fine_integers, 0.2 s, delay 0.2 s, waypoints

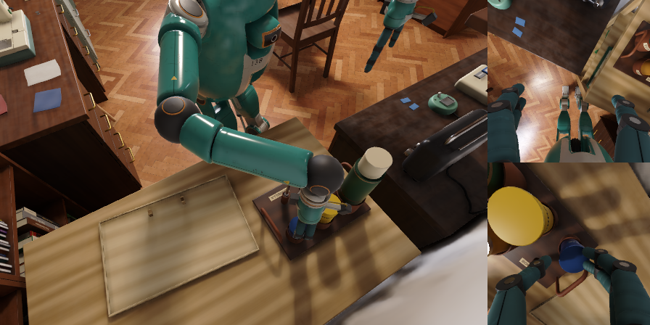R 560 -408 114, 2 0 -100, 44 -90 1, 48, tips 0 -35 148, 12 29 149, -12 30 149. L 490 81 291, 0 -1 -100, 0 -100 1, 126, tips 0 75 145, 12 -74 147, -12 -74 147. Base. Camera 588 -661 742, -35 41 -84, 79 61 -3
56032,-40843,11394,30535,7108,302,4763,0,-3544,14818,1152,2878,14895,-1152,2980,14899,48999,8122,29083,31360,38,-8,12610,0,7514,14544,1151,-7409,14653,-1152,-7409,14653,0,0,0

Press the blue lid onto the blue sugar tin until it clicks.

55808,-41741,14761,30575,7126,267,6196,0,-3939,14581,1152,3778,14695,-1151,3928,14693,49067,8072,29067,31362,36,-12,12610,0,7515,14544,1152,-7410,14652,-1151,-7410,14652,20,16,-1
